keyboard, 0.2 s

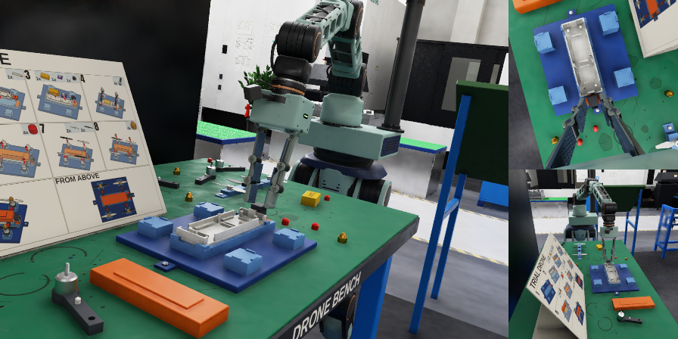R 43 217 817, -11 98 -17, -84 0 54, 30. Base. Camera 287, 3 21 98, 99 -13 0

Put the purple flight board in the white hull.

> a8 r20 w13
